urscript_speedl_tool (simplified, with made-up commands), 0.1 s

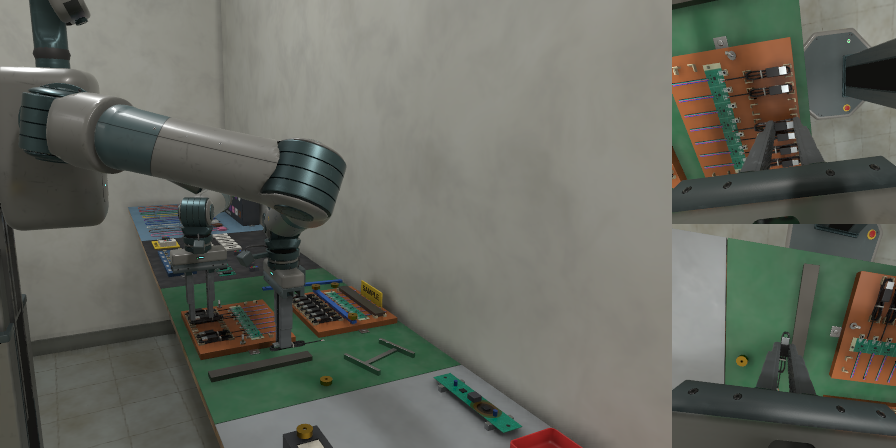R -107 489 1034, 0 100 0, -42 0 91, 14. L -331 510 1221, 0 100 0, -91 0 -42, 33. Base. Camera 565, 0 22 98, 100 -1 0

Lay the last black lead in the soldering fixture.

right: speedl(in_tool([0.000, 0.000, 0.000, 0.00, 0.00, 0.00]), a=5)
right: rq_move(255)
left: speedl(in_tool([0.000, -0.001, 0.032, 0.00, 0.00, 0.00]), a=5)
left: rq_move(255)
set_base([0.000, 0.000, 0.00])
